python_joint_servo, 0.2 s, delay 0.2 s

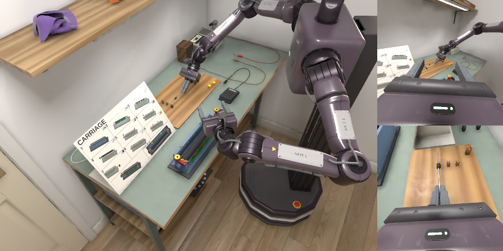R joints 80 41 -120 71 -5 25 -107, 633 -137 49, 34 69 -64, 90 -45 0, 3. L joints -30 65 37 112 -47 51 -128, 444 274 337, 36 -93 -9, -93 -36 0, 80. Torso joints 755. Base. Camera 394 983 1032, 13 -65 -75, -99 -14 -5
right.servo_j([1.401, 0.714, -2.101, 1.245, -0.087, 0.437, -1.868])
right.gripper.move(0.003)
left.servo_j([-0.523, 1.131, 0.646, 1.956, -0.821, 0.898, -2.238])
left.gripper.move(0.080)
torso.move(0.755)
base.move(0.000, 0.000, 0.000)

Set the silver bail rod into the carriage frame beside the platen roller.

right.servo_j([1.546, 0.761, -2.115, 1.550, -0.143, 0.187, -1.839])
right.gripper.move(0.000)
left.servo_j([-0.523, 1.132, 0.643, 1.955, -0.819, 0.898, -2.239])
